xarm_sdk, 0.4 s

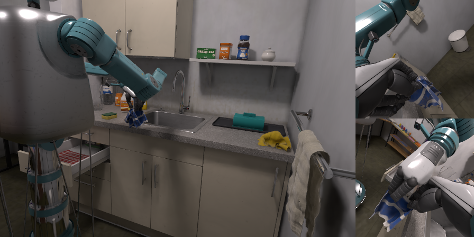R 509 -97 443, -6 3 -100, 1 100 3, 0, tips 17 40 125, 22 54 126, 4 47 124. L 457 -95 444, 6 -3 -100, 0 100 -3, 0, tips 18 -42 123, 22 -56 125, 8 -51 124. Base. Camera -495 -828 706, 87 42 -25, 45 -89 5
right.set_servo_cartesian([508.9, -96.6, 443.2, 178.3, -3.2, 179.8])
right.set_gripper_position(0)
right.move_thumb(17.4, 40.2, 124.9)
right.move_index(22.0, 53.5, 126.5)
right.move_middle(3.8, 47.2, 124.4)
left.set_servo_cartesian([456.7, -95.4, 443.6, -178.4, 3.4, -179.8])
left.set_gripper_position(0)
left.move_thumb(18.5, -42.5, 122.7)
left.move_index(21.9, -56.3, 125.4)
left.move_middle(7.9, -51.2, 123.8)
base.move(0.0, 0.0, 0.0)

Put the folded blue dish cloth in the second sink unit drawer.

right.set_servo_cartesian([510.9, -99.0, 442.6, 178.3, -3.1, 179.7])
right.move_thumb(22.9, 88.5, 92.8)
right.move_index(16.7, 18.4, 105.4)
right.move_middle(5.8, 32.1, 114.7)
left.set_servo_cartesian([456.6, -97.2, 442.7, -178.6, 3.2, -179.9])
left.move_thumb(22.5, -82.8, 96.2)
left.move_index(19.0, -24.9, 107.2)
left.move_middle(4.7, -39.0, 116.2)
base.move(-5.4, 13.7, 0.2)
